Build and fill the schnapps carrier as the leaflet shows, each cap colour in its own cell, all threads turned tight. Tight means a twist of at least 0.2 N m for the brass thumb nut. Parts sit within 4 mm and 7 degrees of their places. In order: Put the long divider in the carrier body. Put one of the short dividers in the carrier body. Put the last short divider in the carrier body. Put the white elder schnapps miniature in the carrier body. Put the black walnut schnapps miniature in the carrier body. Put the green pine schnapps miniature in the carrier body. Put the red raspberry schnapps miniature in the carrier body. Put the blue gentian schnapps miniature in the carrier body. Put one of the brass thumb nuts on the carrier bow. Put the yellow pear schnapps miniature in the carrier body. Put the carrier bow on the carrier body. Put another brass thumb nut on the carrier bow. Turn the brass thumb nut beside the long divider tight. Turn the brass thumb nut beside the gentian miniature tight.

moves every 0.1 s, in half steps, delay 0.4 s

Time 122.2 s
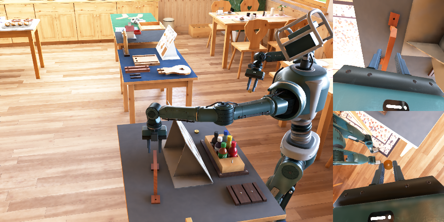C528 R636713715475588460416500554025e725660741 L488723563500600500600500504038e562661544

hold
L498514504
L495530506
L495538506
L498538504
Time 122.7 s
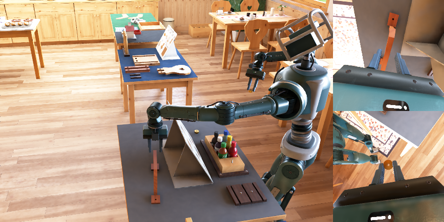C528 R637713716474588460416500554025e726660741 L489722563500600500600500504038e562661544

L500532500
L500524500500500500462
L500514500
hold
hold
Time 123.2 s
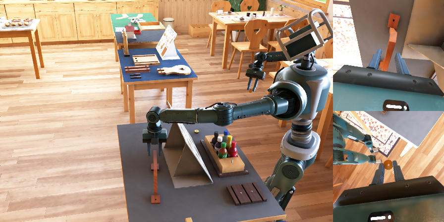C528 R637713716474588460416500554025e726660741 L488730564500600500600500504038e561664547

hold
hold
L500496500
L500476500
L501450502
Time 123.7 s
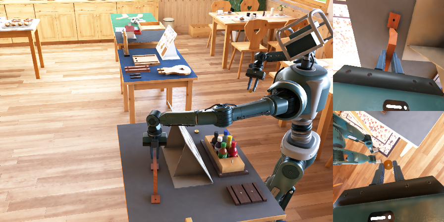C528 R637713716474588460416500554025e726660741 L488733564500600500600500504016e561666547

L502418506
L504394512
L512386523
L519386536500498500500
L522388544500496500500
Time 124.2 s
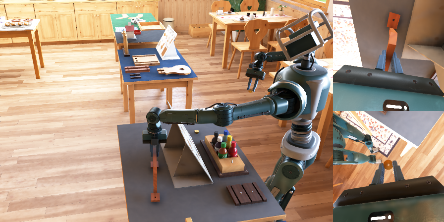C528 R637713716474588460416500554025e726660741 L488730564500600500600500504015e561663546

L524390550
L524392550499498498500
L524390550499496498500
L524390550
L525392551500498500500e504444544
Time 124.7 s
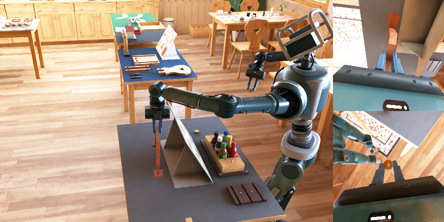C528 R637713715474588460416500554025e726660741 L491700570500600500600500505015e562652545

L534396554500496500500
L545406556
L566432561500498500500e517458503
L585456567502496499500e524464478
L599486562502496499500e526470461
